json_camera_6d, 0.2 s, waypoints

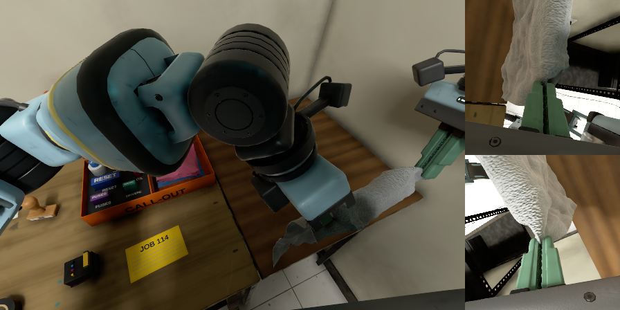R 306 21 327, -13 84 53, -11 -55 83, 2. L 117 79 280, 52 63 57, 32 48 -82, 2. Base. Head -6 49. Camera 1308, 0 -66 -75
{"right": {"position": [0.306, 0.021, 0.327], "rotation": [-0.984, -0.051, -0.169, -0.114, -0.547, 0.829], "gripper": 0.002}, "left": {"position": [0.117, 0.079, 0.280], "rotation": [0.792, -0.608, -0.048, 0.317, 0.477, -0.820], "gripper": 0.002}, "base": [0.000, 0.000, 0.000], "head": [-0.099, 0.849]}

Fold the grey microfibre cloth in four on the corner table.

{"right": {"position": [0.313, 0.017, 0.321], "rotation": [-0.978, -0.022, -0.209, -0.166, -0.528, 0.833], "gripper": 0.003}, "left": {"position": [0.126, 0.085, 0.266], "rotation": [0.753, -0.658, -0.006, 0.373, 0.434, -0.820], "gripper": 0.003}, "base": [0.000, 0.000, 0.000], "head": [-0.100, 0.849]}
